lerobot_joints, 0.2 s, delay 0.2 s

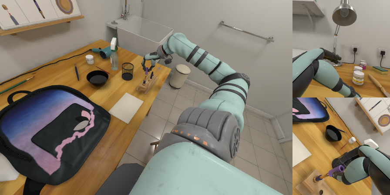R joints -30 79 48 107 117 -73 5, 389 -524 175, 0 0 -100, 97 26 0, 7, tips 13 30 104, 20 50 105, 5 49 105. L joints -48 52 24 124 46 16 58, 341 449 119, 74 -52 -43, -67 -62 -41, 81, tips 13 10 103, 18 -89 104, 3 -89 105. Torso joints 171. Base. Head -55 43. Camera 150 -68 533, 26 -60 -76, -80 -57 18
{"right_j1.pos": -30.3, "right_j2.pos": 78.7, "right_j3.pos": 48.5, "right_j4.pos": 107.0, "right_j5.pos": 117.2, "right_j6.pos": -73.0, "right_j7.pos": 4.7, "right_grip.pos": 9, "right_thumb_x.pos": 13.1, "right_thumb_y.pos": 29.7, "right_thumb_z.pos": 103.7, "right_index_x.pos": 19.8, "right_index_y.pos": 50.2, "right_index_z.pos": 105.1, "right_middle_x.pos": 5.2, "right_middle_y.pos": 49.1, "right_middle_z.pos": 105.1, "left_j1.pos": -47.6, "left_j2.pos": 52.0, "left_j3.pos": 24.4, "left_j4.pos": 124.4, "left_j5.pos": 46.3, "left_j6.pos": 15.9, "left_j7.pos": 57.6, "left_grip.pos": 100, "left_thumb_x.pos": 12.7, "left_thumb_y.pos": 10.3, "left_thumb_z.pos": 103.3, "left_index_x.pos": 17.8, "left_index_y.pos": -89.0, "left_index_z.pos": 104.3, "left_middle_x.pos": 3.4, "left_middle_y.pos": -89.5, "left_middle_z.pos": 105.3, "t1.pos": 171.4, "forward.pos": 0.0, "left.pos": 0.0, "turn_left.pos": 0.0, "pan.pos": -55.0, "tilt.pos": 42.9}

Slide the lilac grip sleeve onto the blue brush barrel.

{"right_j1.pos": -29.8, "right_j2.pos": 78.5, "right_j3.pos": 47.4, "right_j4.pos": 106.6, "right_j5.pos": 117.3, "right_j6.pos": -72.4, "right_j7.pos": 4.1, "right_grip.pos": 0, "right_thumb_x.pos": 12.6, "right_thumb_y.pos": 42.6, "right_thumb_z.pos": 98.9, "right_index_x.pos": 18.5, "right_index_y.pos": 43.4, "right_index_z.pos": 102.9, "right_middle_x.pos": 5.0, "right_middle_y.pos": 41.9, "right_middle_z.pos": 101.9, "left_j1.pos": -47.5, "left_j2.pos": 52.0, "left_j3.pos": 24.4, "left_j4.pos": 124.4, "left_j5.pos": 46.3, "left_j6.pos": 15.9, "left_j7.pos": 57.6, "left_grip.pos": 100, "left_thumb_x.pos": 12.7, "left_thumb_y.pos": 10.2, "left_thumb_z.pos": 103.3, "left_index_x.pos": 17.8, "left_index_y.pos": -89.0, "left_index_z.pos": 104.3, "left_middle_x.pos": 3.4, "left_middle_y.pos": -89.4, "left_middle_z.pos": 105.3, "t1.pos": 171.4, "forward.pos": 0.1, "left.pos": 0.0, "turn_left.pos": 0.0, "pan.pos": -55.0, "tilt.pos": 42.9}
